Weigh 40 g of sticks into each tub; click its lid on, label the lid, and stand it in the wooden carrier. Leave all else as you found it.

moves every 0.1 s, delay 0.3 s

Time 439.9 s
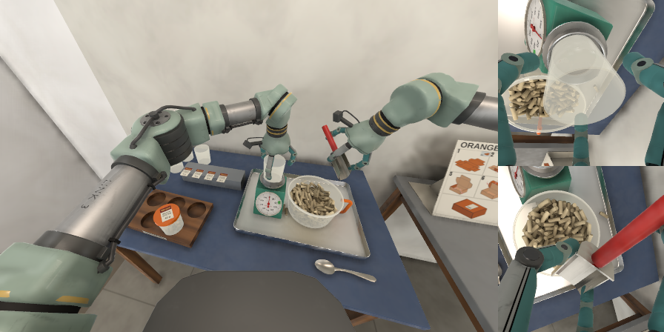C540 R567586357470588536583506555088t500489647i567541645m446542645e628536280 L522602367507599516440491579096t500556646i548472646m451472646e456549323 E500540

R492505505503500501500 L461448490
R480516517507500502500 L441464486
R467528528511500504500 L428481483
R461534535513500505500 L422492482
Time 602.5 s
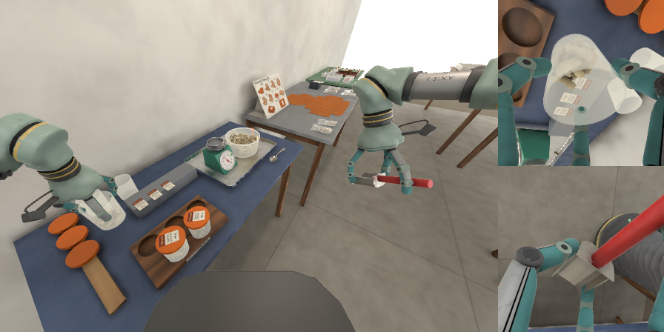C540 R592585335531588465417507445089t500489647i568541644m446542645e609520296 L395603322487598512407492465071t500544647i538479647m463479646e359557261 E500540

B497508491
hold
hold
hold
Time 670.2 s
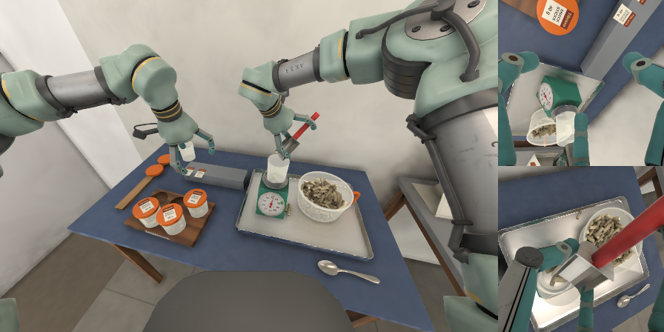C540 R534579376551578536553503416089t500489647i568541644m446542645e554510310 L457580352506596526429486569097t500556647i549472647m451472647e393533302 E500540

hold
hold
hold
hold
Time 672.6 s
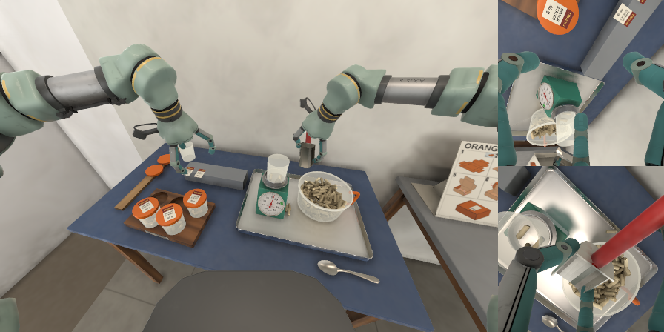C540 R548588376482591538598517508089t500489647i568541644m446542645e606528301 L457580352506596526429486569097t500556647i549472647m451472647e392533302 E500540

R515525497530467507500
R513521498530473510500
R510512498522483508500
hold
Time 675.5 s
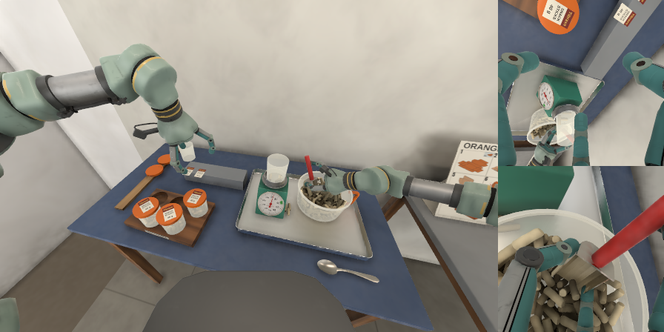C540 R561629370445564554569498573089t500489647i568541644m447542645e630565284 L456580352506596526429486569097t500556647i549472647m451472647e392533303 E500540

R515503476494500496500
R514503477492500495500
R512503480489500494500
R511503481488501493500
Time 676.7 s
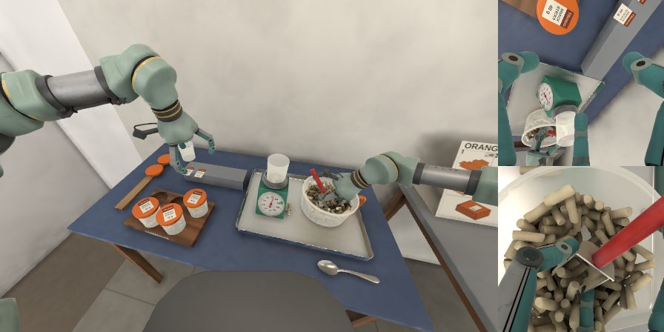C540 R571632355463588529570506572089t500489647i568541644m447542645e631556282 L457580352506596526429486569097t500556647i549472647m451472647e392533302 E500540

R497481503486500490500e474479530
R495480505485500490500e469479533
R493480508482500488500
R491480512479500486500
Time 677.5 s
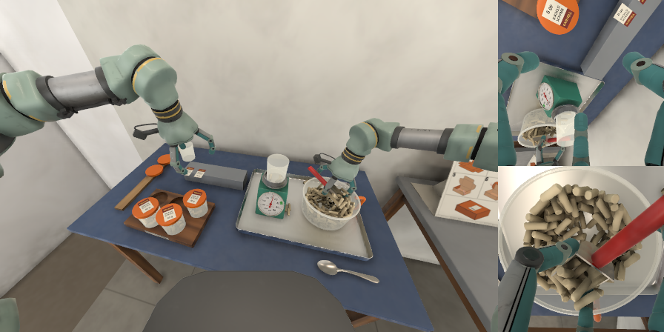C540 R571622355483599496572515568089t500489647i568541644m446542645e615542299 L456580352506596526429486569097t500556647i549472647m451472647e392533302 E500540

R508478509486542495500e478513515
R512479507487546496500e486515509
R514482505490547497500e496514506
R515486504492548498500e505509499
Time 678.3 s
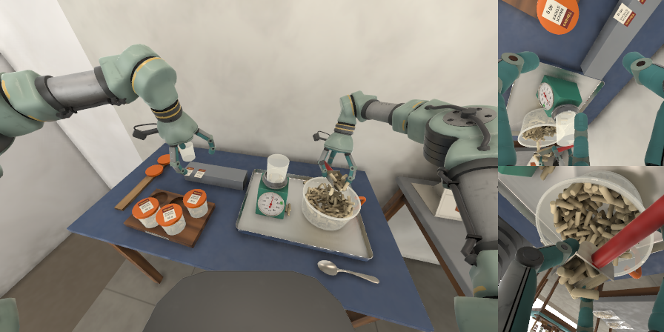C540 R573609363481592466598520499089t500489647i568541644m446542645e595543313 L457580352506596526429486569097t500556647i549472647m451472647e392533302 E500540

R519495494500549501500
R519496492499549502500
R519496490499549503500
R517496490498547504500
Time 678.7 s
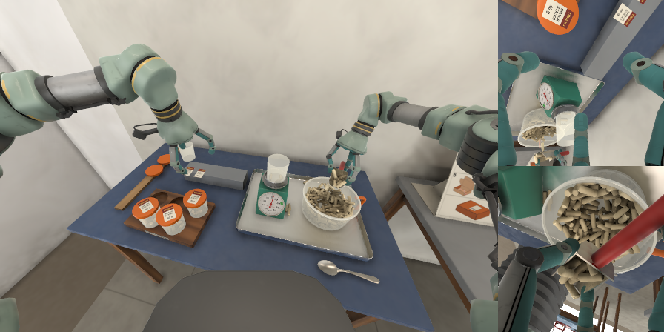C540 R578607364465592480582519446089t500489647i568541644m446542645e608544305 L457580352506596526429486569097t500556647i549472647m451472647e392533302 E500540

R512496492499533503500
R505497495499518502500
hold
hold
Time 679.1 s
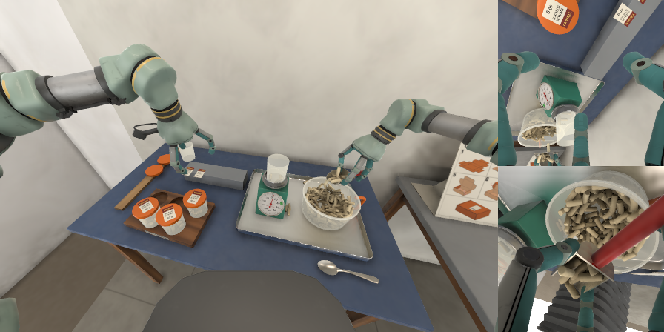C540 R584606362457590502539520410089t500489647i568541644m446542645e623546291 L456580352506596526429486569097t500556647i549472647m451472647e392533302 E500540

hold
hold
hold
hold
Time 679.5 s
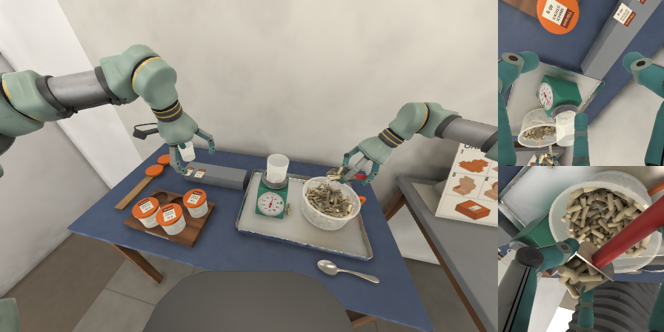C540 R586606362457590508524520405089t500489647i568541644m446542645e626547288 L456580352506596526429486569097t500556647i549472647m451472647e392533302 E500540

hold
hold
hold
hold
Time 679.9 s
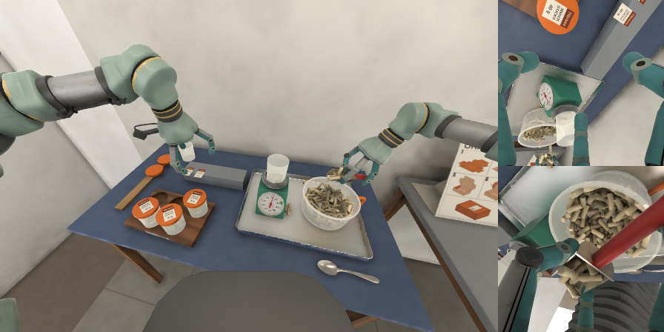C540 R586606362456590508524520405089t500489647i568541644m446542645e626547288 L456580352506596526429486569097t500556647i549472647m451472647e392533302 E500540

hold
hold
hold
hold
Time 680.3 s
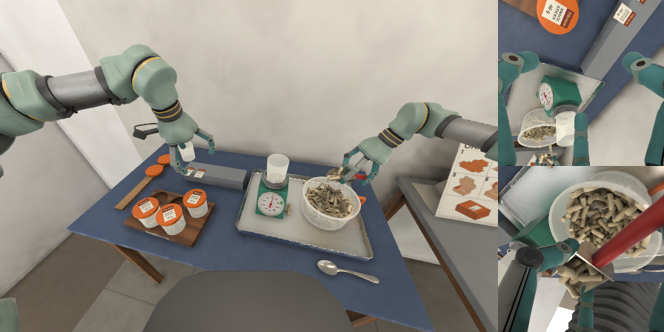C540 R586606362456590508524520405089t500489647i568541644m446542645e626547287 L456580352506596526429486569097t500556647i549472647m451472647e392533302 E500540

hold
hold
hold
hold
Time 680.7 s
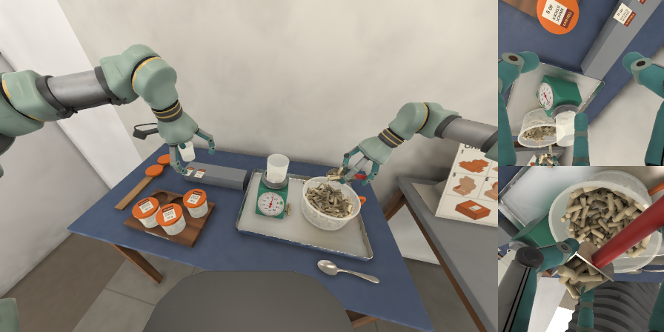C540 R586606362456590508524520405089t500489647i568541644m446542645e626547288 L456580352506596526429486569097t500556647i549472647m451472647e392533302 E500540

hold
hold
hold
hold
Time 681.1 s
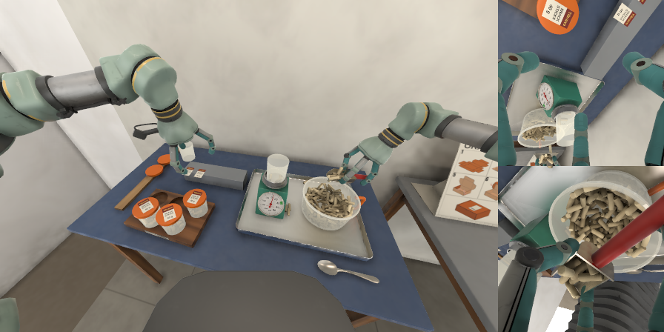C540 R586606362456590508524520405089t500489647i568541644m446542645e626547288 L456580352506596526429486569097t500556647i549472647m451472647e392533302 E500540

hold
hold
hold
hold
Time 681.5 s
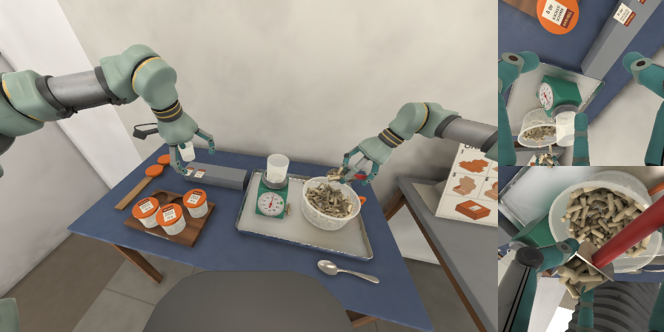C540 R586606362456590508524520405089t500489647i568541644m446542645e626547288 L456580352506596526429486569097t500556647i549472647m451472647e392533302 E500540

hold
hold
hold
hold
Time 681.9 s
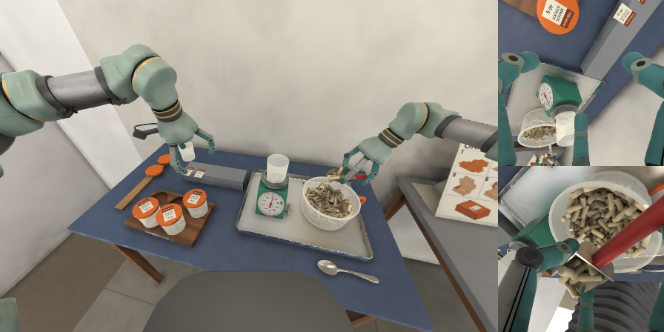C540 R586606362456590508524520405089t500489647i568541644m446542645e626547288 L456580352506596526429486569097t500556647i549472647m451472647e392533302 E500540

hold
hold
hold
hold
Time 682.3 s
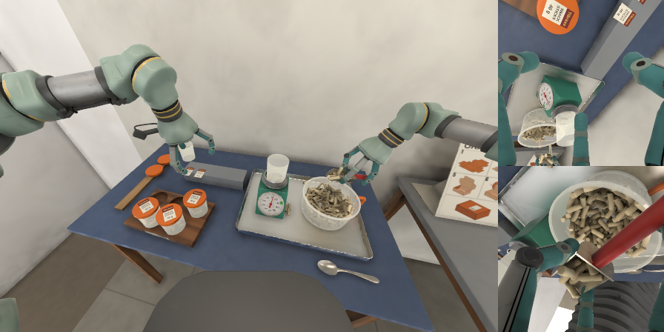C540 R586606362456590508524520405089t500489647i568541644m446542645e626547288 L456580352506596526429486569097t500556647i549472647m451472647e392533302 E500540

hold
hold
hold
hold
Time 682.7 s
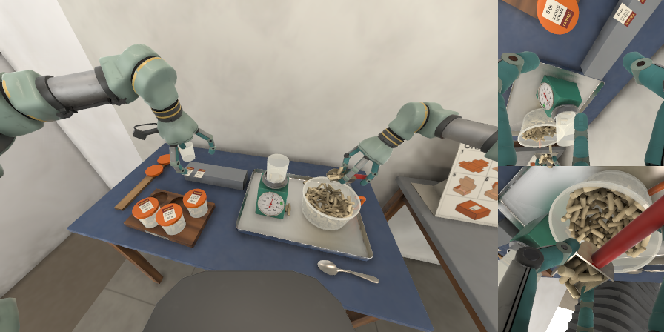C540 R586606362456590508524520405089t500489647i568541644m446542645e626547288 L456580352506596526429486569097t500556647i549472647m451472647e392533302 E500540

hold
hold
hold
hold
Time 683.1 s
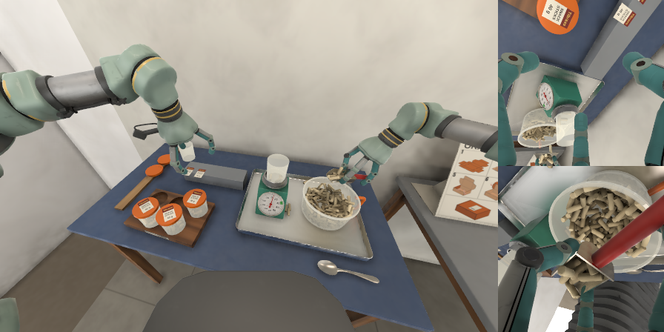C540 R586606362456590508524520405089t500489647i568541644m446542645e626547288 L456580352506596526429486569097t500556647i549472647m451472647e392533302 E500540

hold
hold
hold
hold
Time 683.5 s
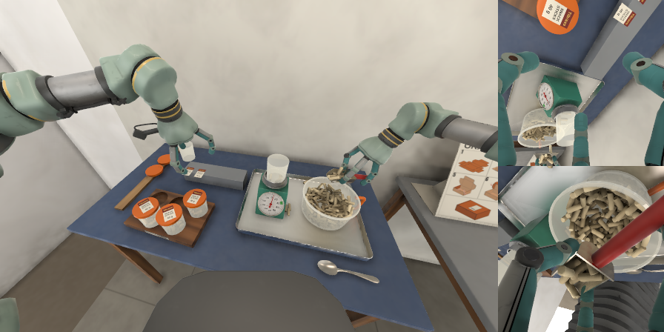C540 R586606362456590508524520405089t500489647i568541644m446542645e626547288 L456580352506596526429486569097t500556647i549472647m451472647e392533302 E500540

hold
hold
hold
hold
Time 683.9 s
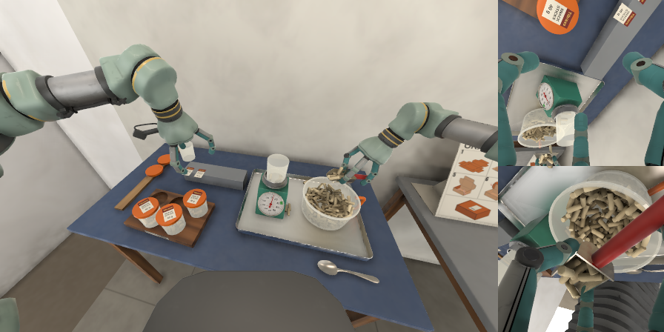C540 R586606362456590508524520405089t500489647i568541644m446542645e626547288 L456580352506596526429486569097t500556647i549472647m451472647e392533302 E500540

hold
hold
hold
hold
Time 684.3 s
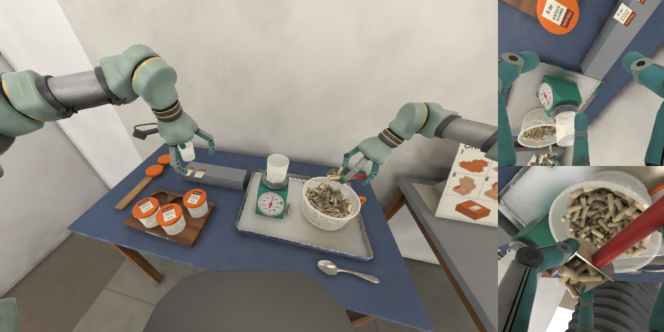C540 R586606362456590508524520405089t500489647i568541644m446542645e626547288 L456580352506596526429486569097t500556647i549472647m451472647e392533302 E500540

hold
hold
hold
hold
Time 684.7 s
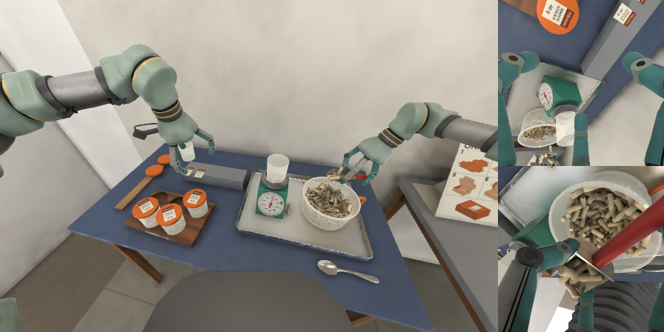C540 R586606362456590508524520405089t500489647i568541644m446542645e626547288 L456580352506596526429486569097t500556647i549472647m451472647e392533302 E500540

hold
hold
hold
hold
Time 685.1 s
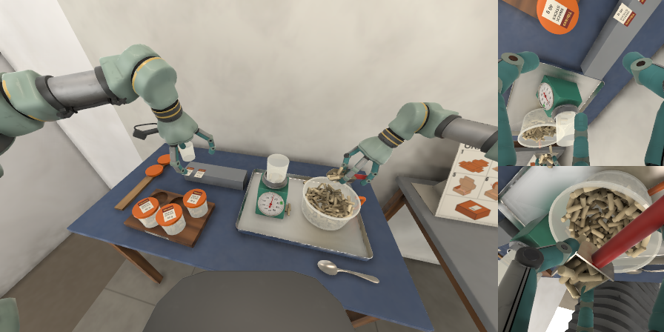C540 R586606362456590508524520405089t500489647i568541644m446542645e626547288 L456580352506596526429486569097t500556647i549472647m451472647e392533302 E500540

hold
hold
hold
hold
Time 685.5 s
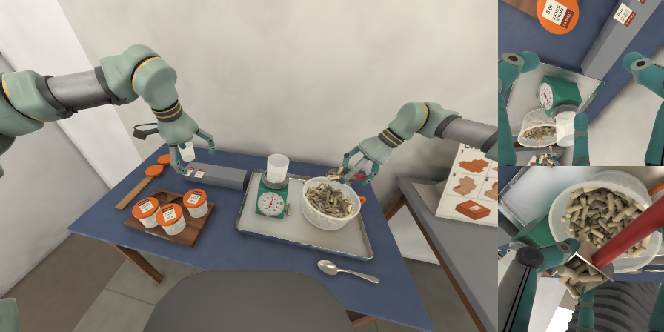C540 R586606362456590508524520405089t500489647i568541644m446542645e626547288 L456580352506596526429486569097t500556647i549472647m451472647e392533302 E500540

hold
R489491503500499499500
R478482507500498499500
R464472513500497499500
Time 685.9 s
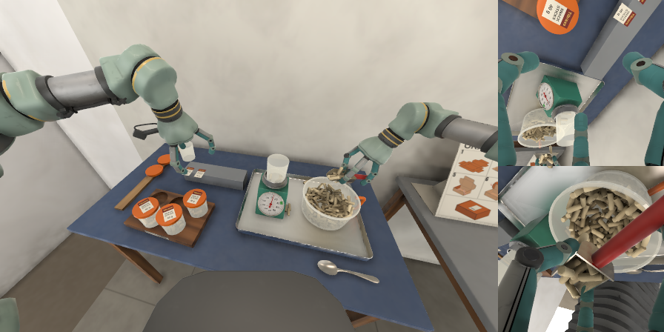C540 R586606362456590508524520405089t500489647i568541644m446542645e626547288 L456580352506596526429486569097t500556647i549472647m451472647e392533302 E500540

R456467515500496500500
R452465517500496500500
R451464517500496500500
R451463517501496500500
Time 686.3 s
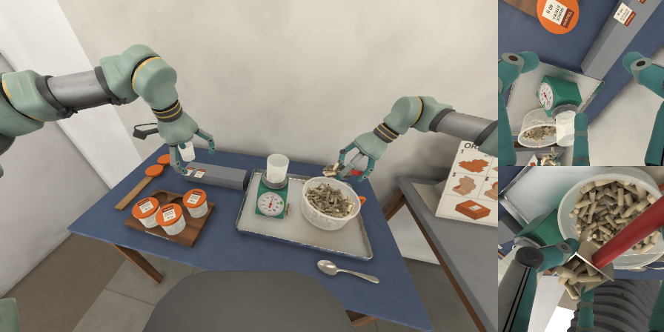C540 R580602364457590507526520405089t500489647i568541644m446542645e623544291 L456580352506596526429486569097t500556647i549472647m451472647e392533302 E500540

R451464516501496500500e459478528
R450465517501496500500e456479527
R451469517500496499500
R456487515500496500500
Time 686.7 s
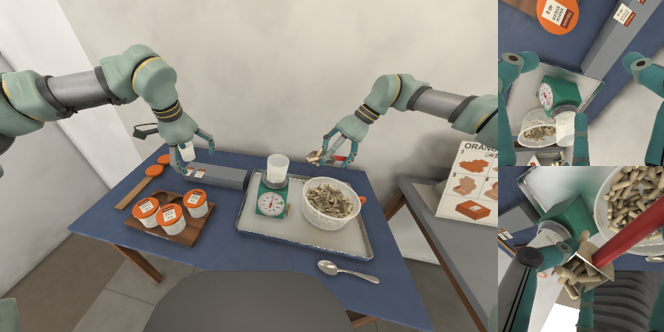C540 R564590370457590505530519407089t500489647i568541644m446542645e613538300 L457580352506596526429486569097t500556647i549472647m451472647e392533302 E500540

R465506511
R480524506
R491527502501499498500
R493516499505497487500
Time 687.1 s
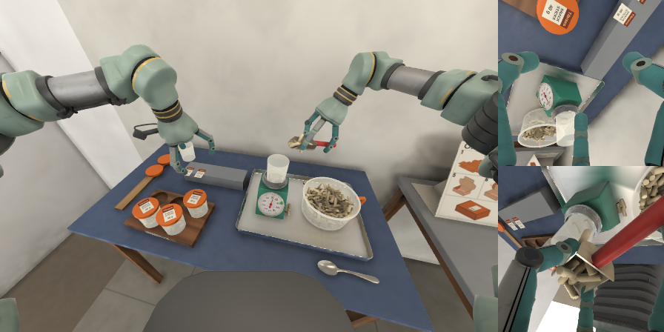C540 R548580376457590503535520408089t500489647i568541644m446542645e599532308 L457581352506596526429486569097t500556647i549472647m451472647e392533302 E500540

R488501498509495475500
R483488496513495465500
R483484495514497461500
R485484494514499461500
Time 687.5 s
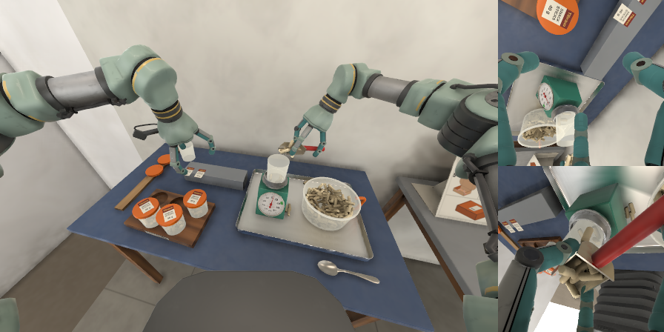C540 R543589378460592503538519409089t500489647i568541644m446542645e595535311 L456581352506596526429486569097t500556647i549472647m451472647e392533302 E500540

R488485495513500463500
R491487495511500468500
R494489496510500473500
R494491496508500478500
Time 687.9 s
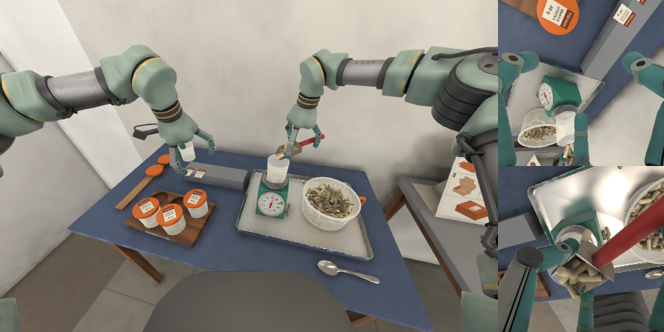C540 R539585377500599517549514414089t500489647i568541644m446542645e582521311 L457581352506596526429486569097t500556647i549472647m451472647e392533302 E500540

R493491495507500481500
R492492495507500482500
R492492495506500483500e467499501
R494495496505500487500e476504503
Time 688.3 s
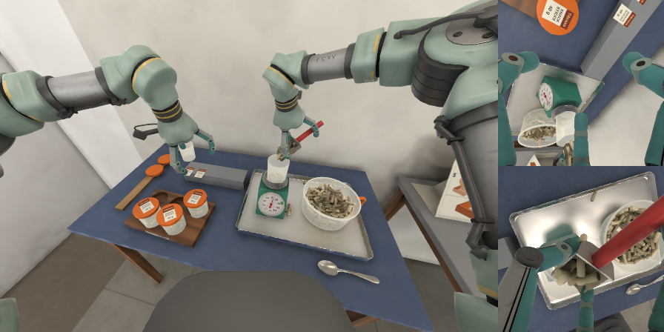C540 R537582377533590529553507415089t500489647i568541644m446542645e566512310 L457581352506596526429486569097t500556647i549472647m451472647e393533302 E500540

hold
R500498498
hold
hold
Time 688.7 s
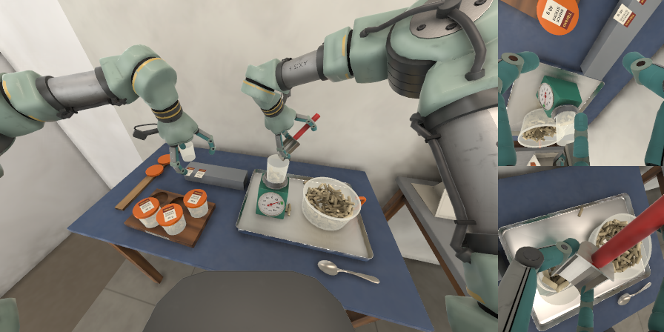C540 R534579376550579535554503416089t500489647i568541644m446542645e555510310 L457581352506596526429486569097t500556647i549472647m451472647e393533302 E500540

hold
hold
hold
R501499499
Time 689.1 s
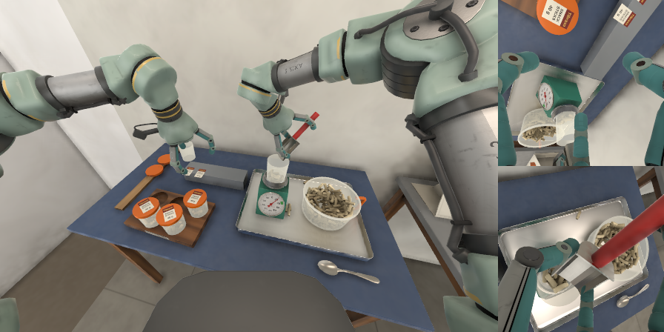C540 R534579376552578536554503416089t500489647i568541644m446542645e554510310 L457580352506596526429486569097t500556647i549472647m451472647e393533302 E500540

R502500499
R503500499
hold
hold
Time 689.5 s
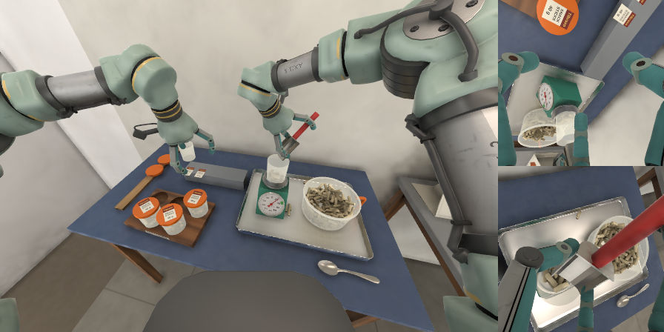C540 R534578376552578536554503416089t500489647i568541644m446542645e554510310 L457580352506596526429486569097t500556647i549472647m451472647e393533302 E500540

hold
hold
hold
hold
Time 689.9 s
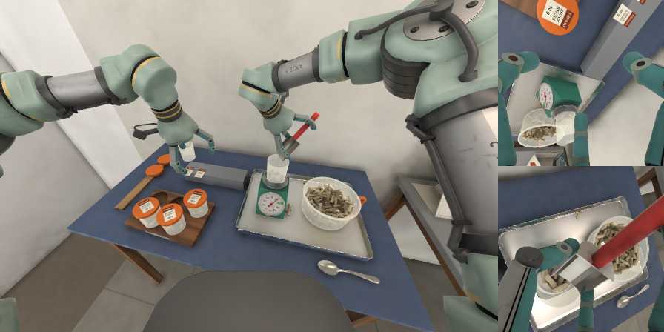C540 R534579376552578536554503416089t500489647i568541644m446542645e554510310 L457580352506596526429486569097t500556647i549472647m451472647e393533302 E500540

hold
hold
hold
hold
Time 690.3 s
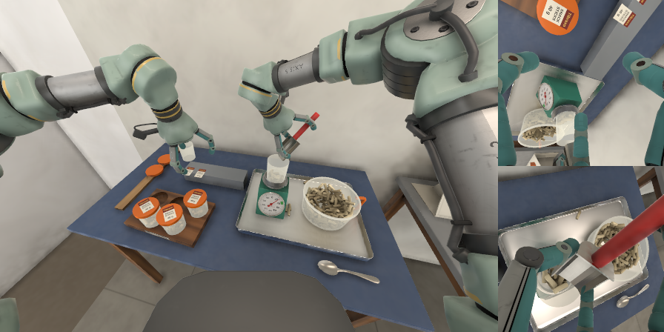C540 R534579376552578536554503416089t500489647i568541644m446542645e554510310 L457580352506596526429486569097t500556647i549472647m451472647e393533302 E500540

hold
hold
hold
hold
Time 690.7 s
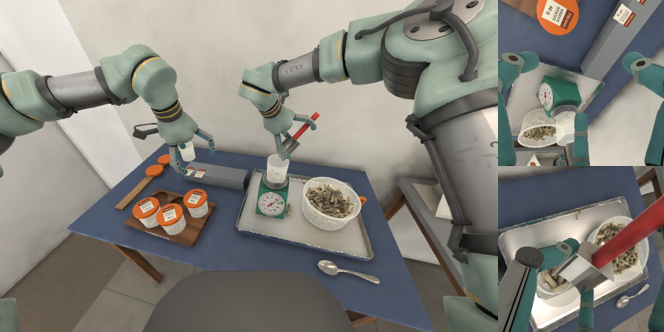C540 R534579376552578536554503416089t500489647i568541644m446542645e554510310 L457580352506596526429486569097t500556647i549472647m451472647e393533302 E500540

hold
hold
hold
hold
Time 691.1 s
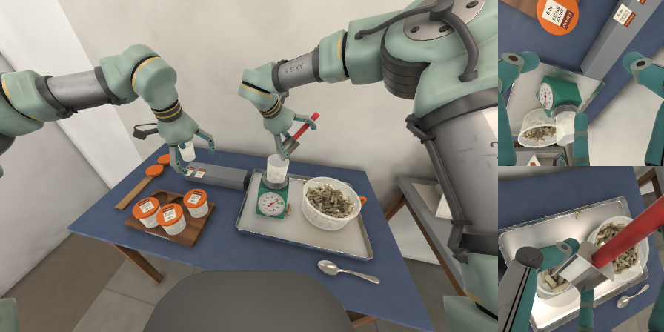C540 R534579376552578536554503416089t500489647i568541644m446542645e554510310 L457580352506596526429486569097t500556647i549472647m451472647e393533302 E500540

hold
hold
hold
hold
